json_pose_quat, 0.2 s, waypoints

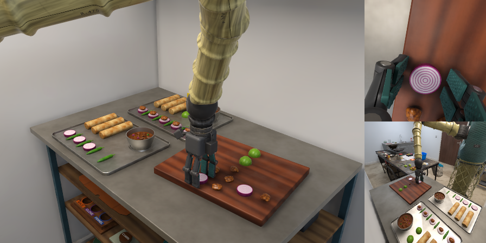R 651 -451 43, 0 0 -100, 98 -20 0, 61. Base. Camera -115 -866 639, 76 48 -43, 53 -85 0
{"arm": {"position": [0.651, -0.451, 0.043], "rotation": [0.001, 0.776, 0.631, -0.001], "gripper": 0.061}, "base": [0.000, 0.000, 0.000]}

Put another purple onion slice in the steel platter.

{"arm": {"position": [0.652, -0.452, 0.044], "rotation": [-0.002, 0.778, 0.628, -0.002], "gripper": 0.043}, "base": [0.001, 0.000, -0.001]}
